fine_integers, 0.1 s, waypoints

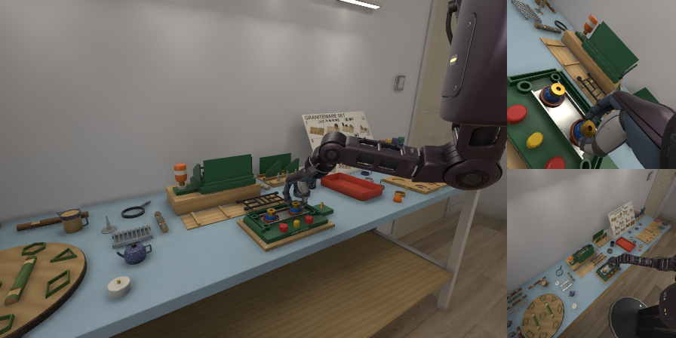R 396 -287 55, 0 0 -100, 97 -26 0, 29, tips 12 18 104, 20 59 105, 6 60 105, -8 35 51, -18 33 47. Base. Camera 144 316 355, 52 -80 -29, -84 -55 -1
39575,-28662,5469,-24918,-19121,1,2870,1181,1821,10401,1954,5940,10544,552,5962,10518,-828,3483,5113,-1838,3324,4688,0,0,0

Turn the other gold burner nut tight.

39524,-28737,5568,-16195,-26911,13,2827,1236,1801,10398,1950,5940,10542,549,5971,10515,-828,3388,5465,-1814,3271,4775,5,-17,-6
